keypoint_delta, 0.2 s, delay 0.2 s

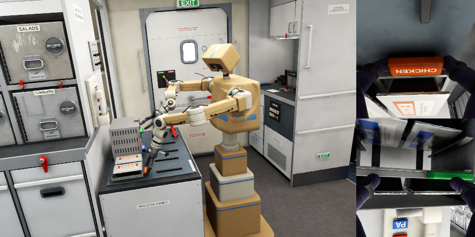R -273 523 1574, -81 47 -35, 40 0 -92, 91, tips 0 -54 146, 0 53 147. L -231 681 1251, -42 91 -7, 16 0 -99, 65, tips 0 41 146, 0 -40 147. Base. Camera 713, -2 30 95, 100 8 0

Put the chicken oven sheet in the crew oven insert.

R494502475500479543453480537t500501500i500500500 L537495506498500515502500485t500489499i500514498 B500500500
